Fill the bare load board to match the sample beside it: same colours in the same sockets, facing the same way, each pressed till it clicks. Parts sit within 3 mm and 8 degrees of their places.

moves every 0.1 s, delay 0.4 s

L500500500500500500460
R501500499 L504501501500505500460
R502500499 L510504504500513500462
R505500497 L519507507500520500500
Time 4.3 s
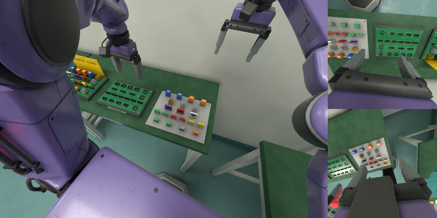C554 R558558349500600500589500454094e563536272 L462582355500600500411500546094e471504274

R509500496 L526510509500523500500
R513500493 L531512511500524500500
R516500491 L532513511500524500500
R519499489 L532514512500524500500
R522499488 L531514512500523500500e506506516
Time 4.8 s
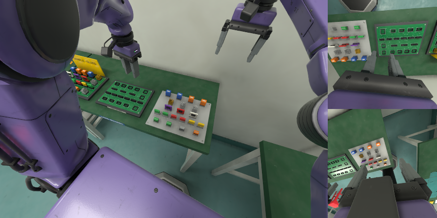C554 R559558348500600500589500454094e566535271 L468584357500600500422500562036e470505277

R525500487 L530515511500523500500e507507516
R527500486 L530517511501524499500e507507516
R529500485 L530518511501524499500
R530500484 L529519510500524499500
R531500484 L528520510500523500500
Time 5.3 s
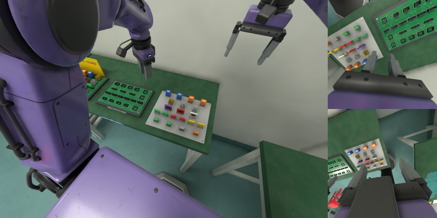C554 R568558344500600500589500454094e577531265 L481591362499600499449500586036e472507284

R531499484e525500484 L527521510500523500500
R531499484 L526523510501523500500
R530500484 L524525509501524499500
R529500485 L522527508500524499500
R526500486 L519529507500524500500
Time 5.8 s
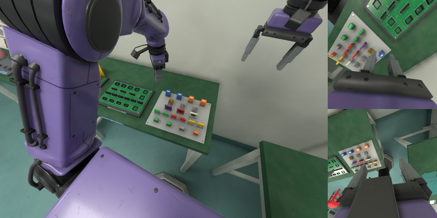C554 R581558337500600501589500454094e589528257 L494599367500600499483500598036e474511292

R523500488 L516530506500523500500
R521500489 L512531504501523500500
R519500490 L508528503501518499500
R515499491e509503493 L505524502501511499500e505510509
R511499494 L502519501
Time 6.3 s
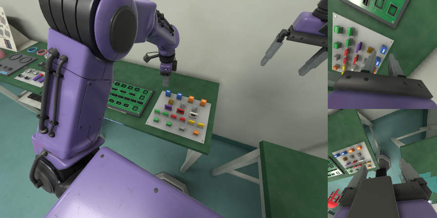C554 R594558330500600500589500454094e597529251 L504613370500600499522501597036e476517302

R507500496 L500517500
R505500498 L500513500
hold
L500503499
hold
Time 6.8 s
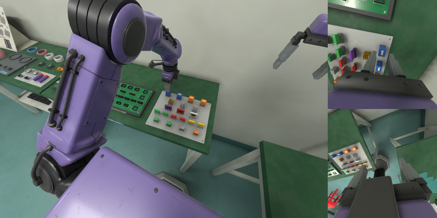C554 R599558327500600500589500454094e600529248 L506622371500600500535500594036e478521306

hold
L500501500
L499510500
L498519499
L498521499
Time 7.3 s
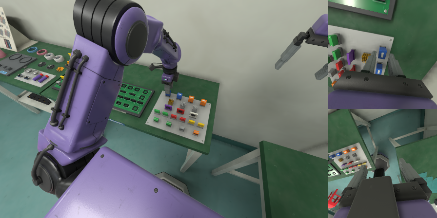C554 R600558327500600500589500454094e601529247 L506624371500600500535500594036e478522307

L499516499
L500508500
hold
hold
L500500500500500500465
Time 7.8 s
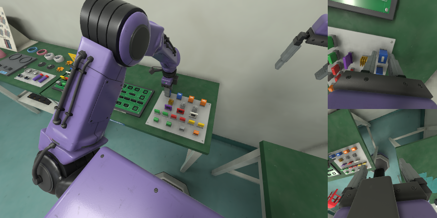C554 R600558327500600500589500454094e600529247 L505630371500600500535500594036e479524309

hold
hold
hold
hold
hold
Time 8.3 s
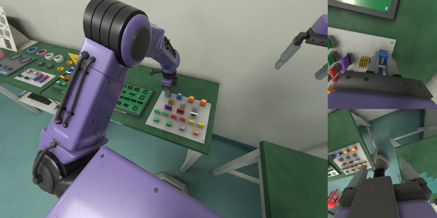C554 R600558327500600500589500454094e600529247 L505631371500600500535500594021e479525309

L500492500
L499482500
L496468501
L489460502
L472464507e483484492
L455475512
L443489516
L439496518
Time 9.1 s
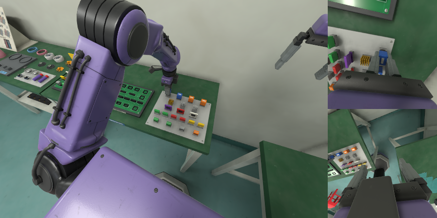C554 R600558327500600500589500454094e600529247 L505624371500600500535499594021e477521306

L438499518
L438500518500500501500
L438500517e472501511
L438500517e473503511
L438500517e472504511
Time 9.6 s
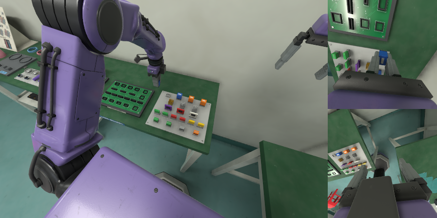C554 R600558327500600500589500454094e601529247 L484615377501600500535500594021e464516308

L438500517e470506511
L438500517e469508512
L438500517e469510512
L440502517e471513512
L445504516
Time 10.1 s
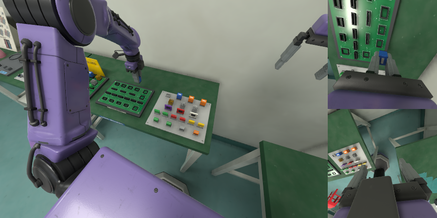C554 R600558327500600500589500454094e601529247 L457616384500600500535500594021e451518313

L457510512
L469515508
L483517504
L493515502
hold
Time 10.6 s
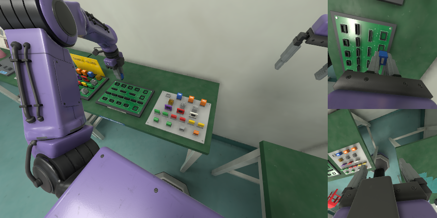C554 R600558327500600500589500454094e601529247 L431616392500600500535500594021e438523318

L501504500
hold
hold
L500506499
L501512499
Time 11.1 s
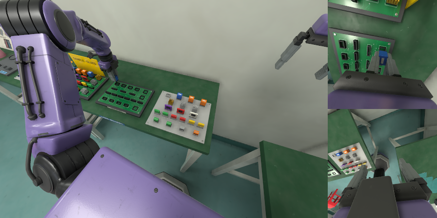C554 R600558327500600500589500454094e600529247 L425622393500600500535500594021e436527321

L501514499
L500512499
L500510499
L500510499
L500511500
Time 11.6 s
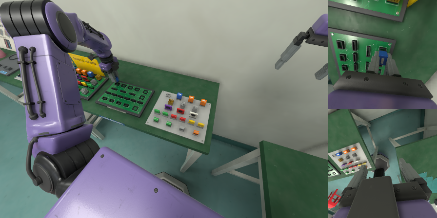C554 R600558327500600500589500454094e600529247 L425626393500600500535500594021e436528322

L500513500
L500514500
hold
hold
hold
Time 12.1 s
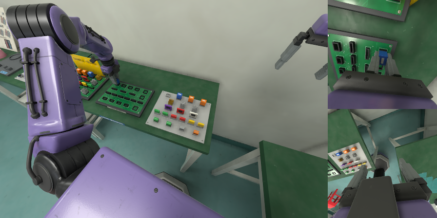C554 R600558327500600500589500454094e600530248 L424628394499600501535499594021e436529324

L500506500
L500501499499500499510
L500500499
L500499500
hold
L501495499
L504488498
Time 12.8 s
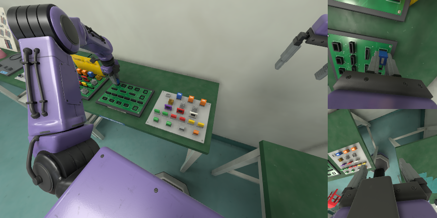C554 R600558327500600500589500454094e600529248 L425629393500600500535500594031e435529322

L509480497
L523477493
L538481488500500500505
L552488484e531483488
L558495483e535485488
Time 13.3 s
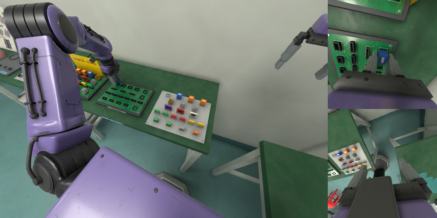C554 R600558327500600500589500454094e601529247 L426625392500600500535500594031e436527321

L561499482e535488489
L561501481
L561500481
L561500481
L562499481
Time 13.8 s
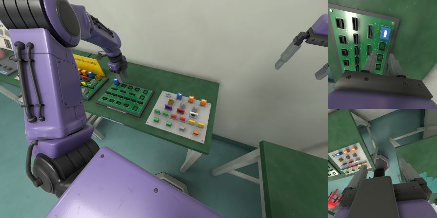C554 R600558327500600500589500454094e600529247 L447620386500600500535500594036e448520315

L562500481
L561500481
L561500481e533502488
L561500481
L562500481500500500500
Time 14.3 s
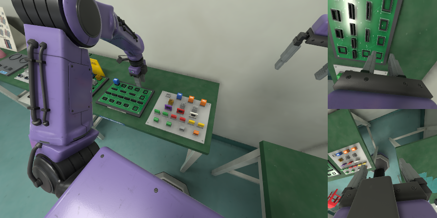C554 R600558327500600500589500454094e601530247 L471620379500600500535500594036e461517310

L561500482
L561500482
L561500482
L561500481e520511496
L559501481e513512503
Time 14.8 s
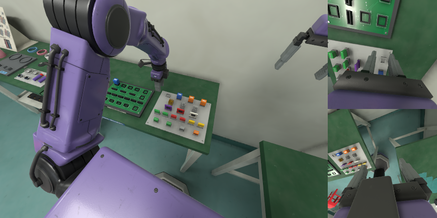C554 R600558327500600500589500454094e600529247 L498620371500600500535500594036e475519305

L555500483e507512508
L547501486e508512508
L537502489e509511506
L523507493e506510506
L511510496e501507507
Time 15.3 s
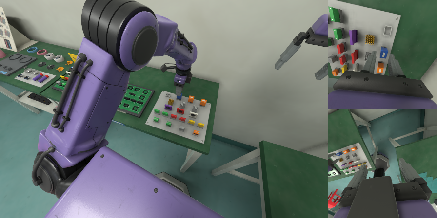C554 R600558327500600500589500454094e600529248 L525620363499600500535500594036e484523304

hold
L499504500
hold
hold
L500500500
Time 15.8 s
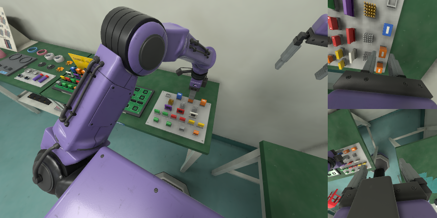C554 R600558327500600500589500454094e600529248 L537622359500600500535500594036e486527307

L500502500
L500511501
L499520501
L499522500
L500517500
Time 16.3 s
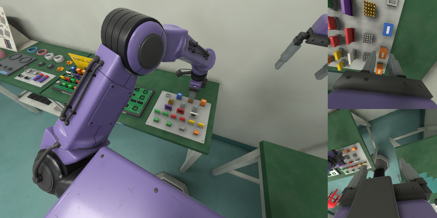C554 R600558327500600500589500454094e600529248 L537623359500600500535500594036e486527307

L500509500
hold
hold
L500500500500499500464
hold
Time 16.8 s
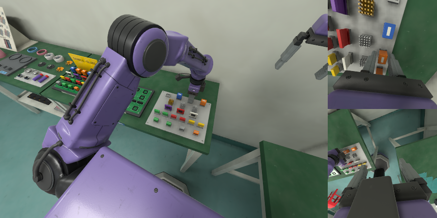C554 R600558327500600500589500454094e600529247 L537630359500600500535500594036e487531308

hold
hold
hold
hold
L500491499
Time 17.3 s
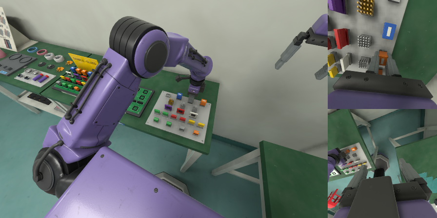C554 R600558327500600500589500454094e600529247 L537631359500600500534500594021e487531309

L499481500
L495467501
L488460504
L471465508
L454477513
L442490517
L438496519
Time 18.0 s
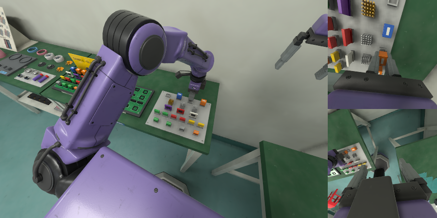C554 R600558327500600500589500454094e600529247 L536622360500600501534499594021e484526307

L437499519e467489505
L437500518e468491505
L437500518e468492505
L438500518e467494506
L437500518e466496506
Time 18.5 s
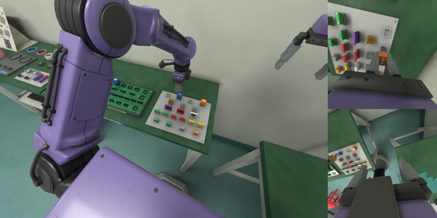C554 R600558327500600500589500454094e601529247 L513616366500600500534500594021e470518308

L437500518e466499506
L438499518e467500506
L438499518e468502506
L438499518
L437500519
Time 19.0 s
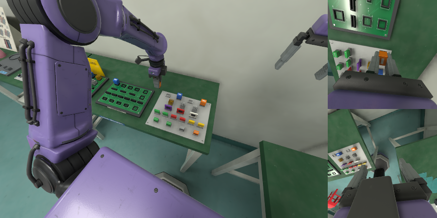C554 R600558327500600500589500454094e601529247 L482616375500600500534500594021e455516310

L437500519
L438501519
L441503517
L446508515
L460516511
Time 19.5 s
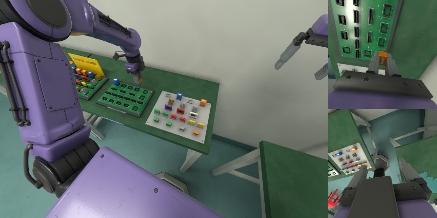C554 R600558327500600500589500454094e601530247 L457616382500600500534500594021e440518313

L476523507
L490523503
L498518501
L501510500
hold
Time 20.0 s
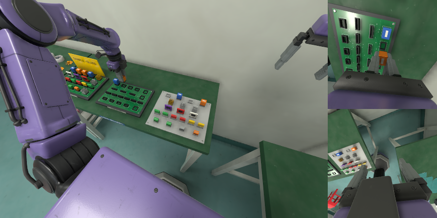C554 R600558327500600500589500454094e601530247 L437620388500600500534500594021e430524316

hold
hold
L500503500
L499507500
L499510500
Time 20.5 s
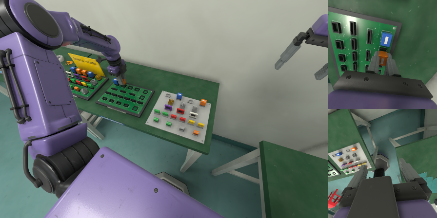C554 R600558327500600500589500454094e601530247 L436626389500600500534500594021e430526318

L499511500
L500511500
L500512500
L500513499
L500513500
hold
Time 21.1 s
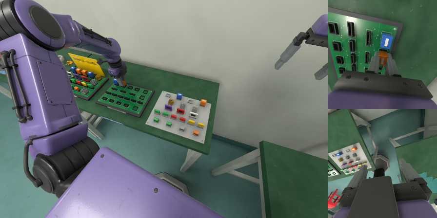C554 R600558327500600500589500454094e600530248 L435628390500600501534499594021e429527320

hold
L500506500
L500501499499500500510
L500499499
hold
hold
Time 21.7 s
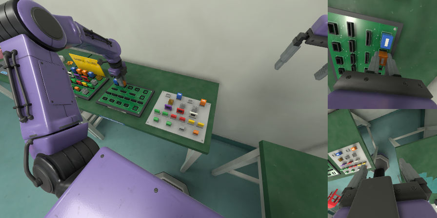C554 R600558327500600500589500454094e600530248 L435629390500600501534499594021e429527321

L501496499
L504488499
L510479498
L524476493
L540480487500501500505
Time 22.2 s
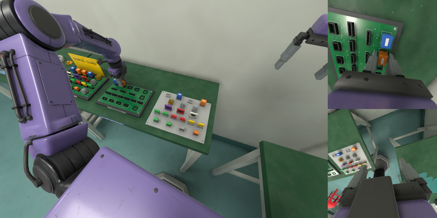C554 R600558327500600500589500454094e600529248 L436628389500600500534500594031e429527319

L553489483
L561496482
L563500481
L564501480
L564500479e537494494
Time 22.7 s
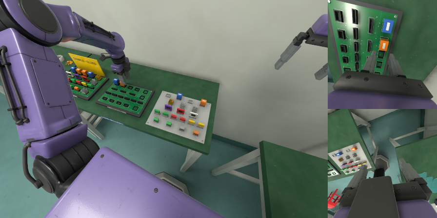C554 R600558327500600500589500454094e601530248 L448620385500600501535500594036e435521315

L564499480e537496494
L564500480e537498494
L564500480e535501494
L564500480e535502494
L564500480e535505493
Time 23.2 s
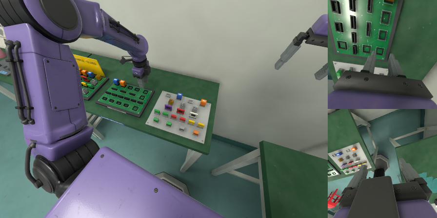C554 R600558327500600500589500454094e601530248 L478620376499600500535500594036e451517312

L564500480e535506493
L565500480e535509493
L564500480e535510493
L564500480
L564500480
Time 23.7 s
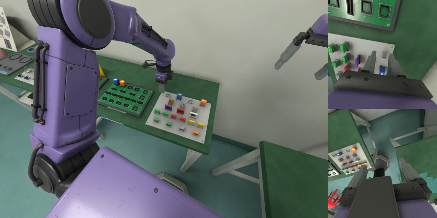C554 R600558327500600500589500454094e600529248 L504620368499600500535500594036e466518309

L564500480
L562500481
L558501482e524522501
L550501485e518522505
L539503488500499499500e512520508
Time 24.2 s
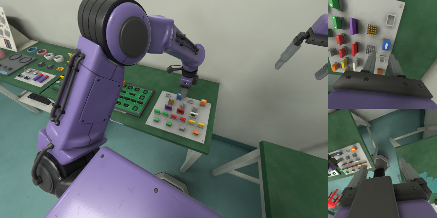C554 R600558327500600500589500454094e600529247 L532620359499600500535500594036e482524306

L523507493e507514507
L510510497e502509507
L502508500
hold
hold
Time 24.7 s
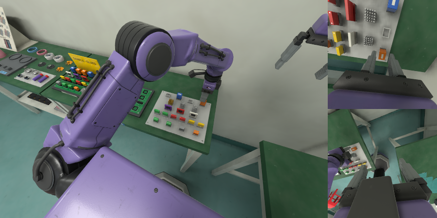C554 R600558327500600500589500454094e600529247 L553621353499600500534500594036e490533308

hold
L500511500
L500521501
L500524501
L500517501
hold
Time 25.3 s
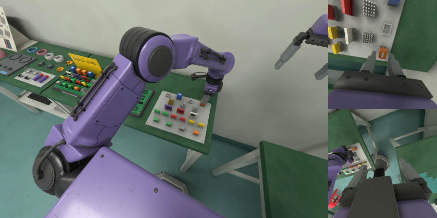C554 R600558327500600500589500454094e600529248 L553624353500600500534500594036e490535309

L500503499
hold
L500500500500500500464
hold
hold
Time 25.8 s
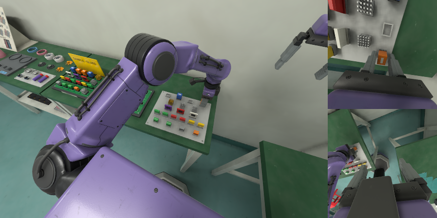C554 R600558327500600500589500454094e600529247 L553631353500600500534500594036e492538310

hold
hold
hold
hold
hold
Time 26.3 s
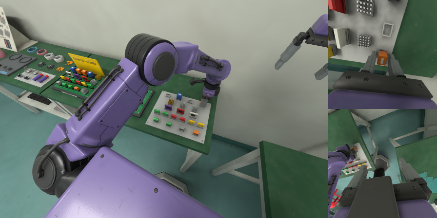C554 R600558327500600500589500454094e600529247 L553631353500600500534500594022e492538310

L500491500
L499481500
L494466501
L485459503
L468464509
L451477514
L439491519
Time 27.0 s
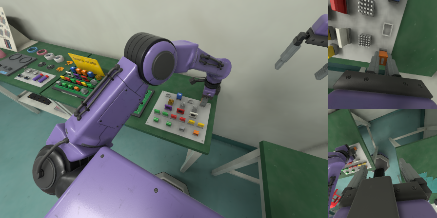C554 R600558327500600500589500454094e600529247 L553627353500600500534500594021e490535309

L435497520
L434500520
L434500519
L434500519
L434500519
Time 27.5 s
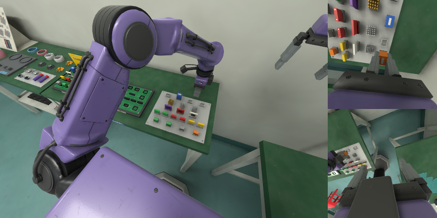C554 R600558327500600500589500454094e601530248 L536616359501600500534500594021e476523310

L434500520
L434500520
L434500519
L435500519
L435500519
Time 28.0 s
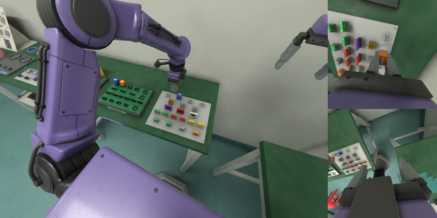C554 R600558327500600500589500454094e601530247 L507616367500600500534500594021e458518312

L435500519
L434500519
L435500519
L438503519
L443507517
